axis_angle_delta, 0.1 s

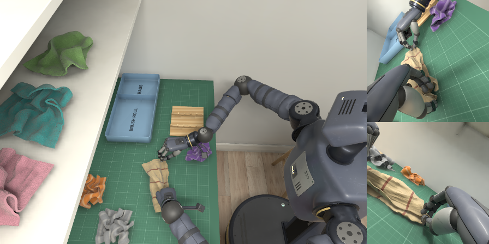R 630 -170 801, 55 21 -81, 79 19 58, 0, tips 16 42 123, 23 55 125, 6 55 124, -10 42 58, -22 41 52. L 587 46 804, 12 2 -99, -17 98 0, 25, tips 15 -27 125, 23 -66 125, 7 -66 125, -10 -41 67, -21 -39 59. Base. Camera 513 447 1840, 3 -63 -78, -100 -4 0

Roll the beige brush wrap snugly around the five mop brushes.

right gripper: 0.0; thumb: 0.0 0.1 0.0; index: 0.0 -0.1 0.0; middle: 0.0 -0.1 0.0; ring: 0.0 0.0 0.1; little: 0.0 -0.1 0.0
left position: 0.0 0.0 0.2; gripper: 2.4; thumb: 0.0 0.0 0.0; index: 0.0 0.0 0.0; middle: 0.0 0.1 0.0; little: 0.0 0.1 0.1
base: 0.0 0.0 0.0
